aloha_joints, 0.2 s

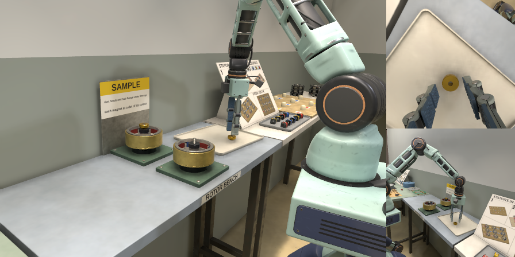R joints 19 37 -36 101 27 52 -104, 382 -355 53, 0 0 -100, -62 79 0, 44. Torso joints 280. Base. Camera 61 640 358, 42 -86 -29, -89 -45 4
[0.324, 0.638, -0.625, 1.757, 0.464, 0.899, -1.815, 0.32, 0.280, 0.000, 0.000, 0.000]

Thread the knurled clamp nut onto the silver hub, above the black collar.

[0.333, 0.653, -0.613, 1.766, 0.475, 0.875, -1.824, 0.32, 0.280, 0.000, 0.000, 0.000]
